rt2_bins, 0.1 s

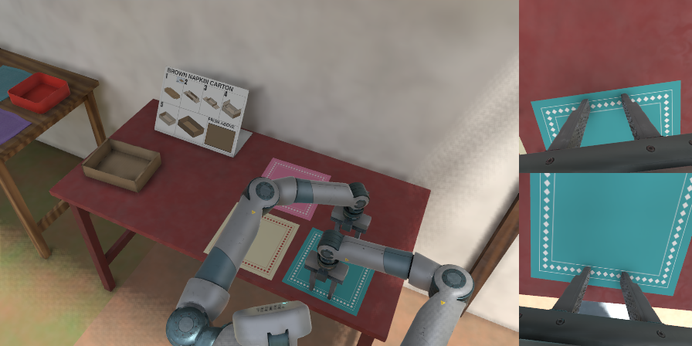R 500 38 815, 0 0 -100, 2 -100 0, 55. L 725 45 813, 0 0 -100, 3 -100 0, 58. Base. Camera -310 -153 2158, 62 34 -70, 49 -87 2

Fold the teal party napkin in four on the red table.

0 128 128 127 128 128 128 146 128 128 127 128 128 128 140 128 128 128
